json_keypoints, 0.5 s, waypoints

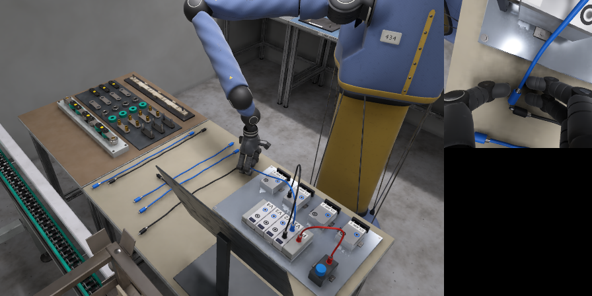R 406 -471 7, 6 8 -100, 98 -20 4, 23, tips 0 -23 159, 15 22 160, -15 22 160. Base. Camera 1529 -246 1087, -73 -23 -65, -31 95 2
{"arm": {"points": [399.8, -480.7, 126.3, 385.5, -466.8, 6.1, 427.4, -475.4, 7.7], "thumb": [0.0, -23.4, 158.9], "index": [15.2, 21.7, 159.9], "middle": [-15.2, 22.2, 160.3]}, "base": [0.0, 0.0, 0.000]}

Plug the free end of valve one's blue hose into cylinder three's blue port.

{"arm": {"points": [399.5, -481.0, 124.3, 385.7, -466.8, 4.0, 427.7, -475.5, 5.8], "thumb": [0.0, -23.7, 159.0], "index": [15.2, 22.4, 160.1], "middle": [-15.2, 22.2, 160.4]}}
